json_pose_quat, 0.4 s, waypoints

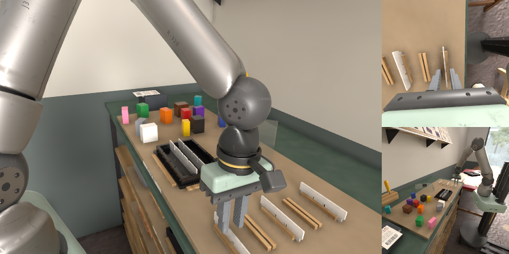R 343 -194 66, -1 0 -100, -94 34 1, 22. Base. Camera 37 -386 401, 66 64 -39, 70 -71 1
{"arm": {"position": [0.343, -0.194, 0.066], "rotation": [0.002, 0.574, -0.819, -0.004], "gripper": 0.022}, "base": [0.000, 0.000, 0.000]}

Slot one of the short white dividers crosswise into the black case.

{"arm": {"position": [0.343, -0.194, 0.046], "rotation": [0.000, 0.576, -0.817, -0.002]}}
